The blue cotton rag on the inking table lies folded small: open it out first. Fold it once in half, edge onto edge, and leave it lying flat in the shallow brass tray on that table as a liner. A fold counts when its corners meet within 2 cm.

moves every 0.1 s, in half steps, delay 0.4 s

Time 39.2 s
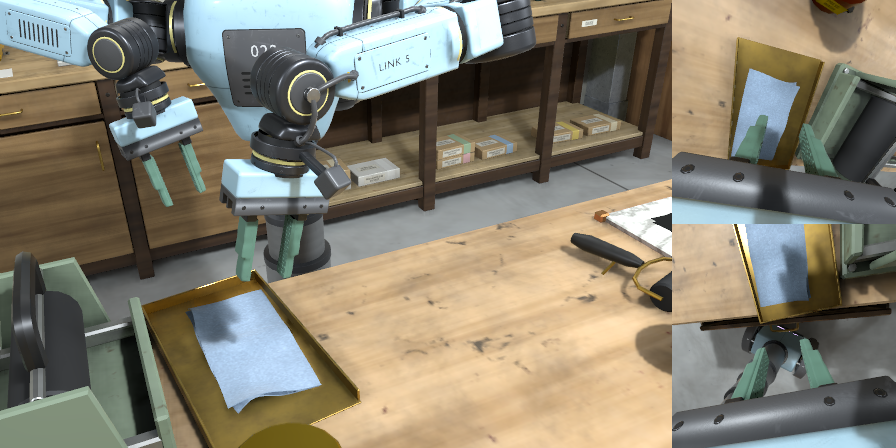C528 R443602464523597493413517453040e363534496 L476601409477597487415474454040e549544459

hold
hold
hold
hold
hold
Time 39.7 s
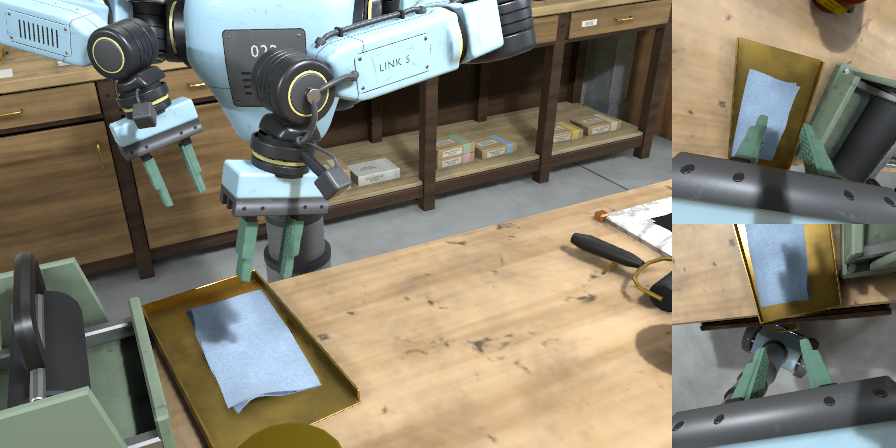C528 R443602464523597493413517453040e363535496 L476601409477597488415474454040e549544459

hold
hold
hold
hold
hold
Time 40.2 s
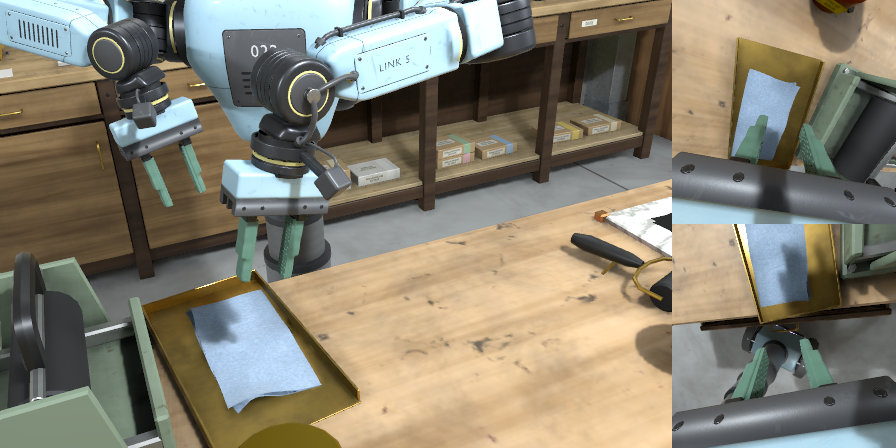C528 R443602464523597493413517453040e363535496 L476601409477597488415474454040e549544459

done
